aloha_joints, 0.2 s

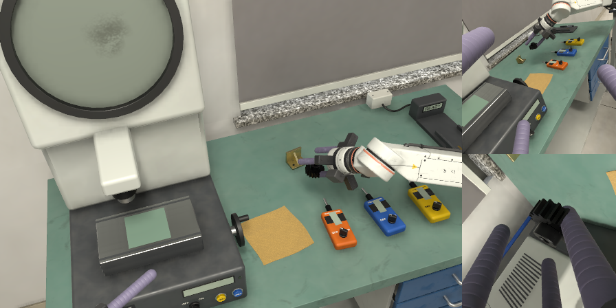R joints 118 99 72 124 29 76 -58, 599 -551 177, 76 -30 -57, -53 21 -82, 58. L joints 142 37 31 88 65 -88 98, 608 76 378, -15 -98 -12, -99 16 -6, 116. Torso joints 656. Camera 285 349 1048, 40 -63 -66, -87 -48 -7
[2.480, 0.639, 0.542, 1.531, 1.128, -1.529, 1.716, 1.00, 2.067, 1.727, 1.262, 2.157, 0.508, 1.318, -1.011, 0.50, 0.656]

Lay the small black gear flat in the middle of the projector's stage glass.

[2.481, 0.640, 0.542, 1.532, 1.128, -1.528, 1.715, 1.00, 2.085, 1.644, 1.253, 2.152, 0.586, 1.271, -1.026, 0.16, 0.656]
